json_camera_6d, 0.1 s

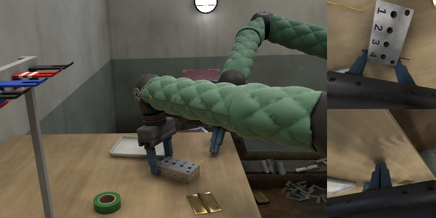R 151 120 998, -28 95 -15, 82 16 -54, 1. L -3 153 923, 15 96 23, -57 27 -78, 60. Camera 447, -3 -95 -31
{"right": {"position": [0.151, 0.120, 0.998], "rotation": [0.493, 0.273, 0.826, 0.825, 0.155, -0.544], "gripper": 0.001}, "left": {"position": [-0.003, 0.153, 0.923], "rotation": [0.810, 0.013, -0.587, -0.567, 0.274, -0.777], "gripper": 0.060}}

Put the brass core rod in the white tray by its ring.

{"right": {"position": [0.151, 0.115, 0.997], "rotation": [0.493, 0.273, 0.826, 0.825, 0.155, -0.544], "gripper": 0.000}, "left": {"position": [-0.004, 0.154, 0.924], "rotation": [0.809, 0.012, -0.587, -0.568, 0.272, -0.777], "gripper": 0.050}}
